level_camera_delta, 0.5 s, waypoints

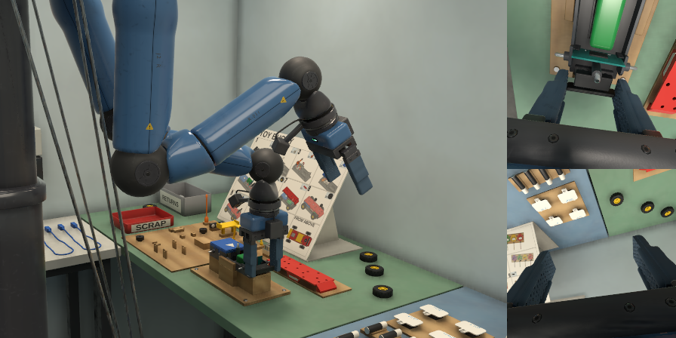R 185 301 1232, 45 86 22, -45 0 89, 94. L 33 531 1358, 0 100 -1, 82 0 57, 55. Base. Camera 595, 1 23 97, 100 -2 0

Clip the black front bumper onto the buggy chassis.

R500499500500500502500 L500482501501499501490 B500500500
